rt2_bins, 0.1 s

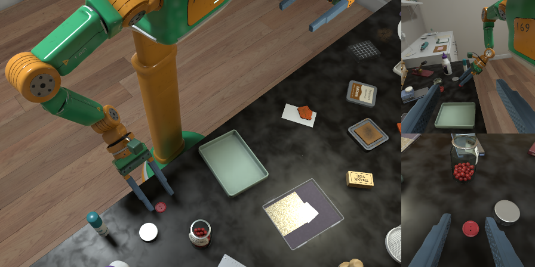R 275 -339 39, 76 -8 -65, -11 -99 -1, 49. L 304 103 328, -19 -95 -23, -98 20 -2, 80. Camera 567 -512 843, -36 40 -85, 74 67 0

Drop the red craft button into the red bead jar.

0 129 126 124 128 128 128 110 128 128 128 128 128 128 0
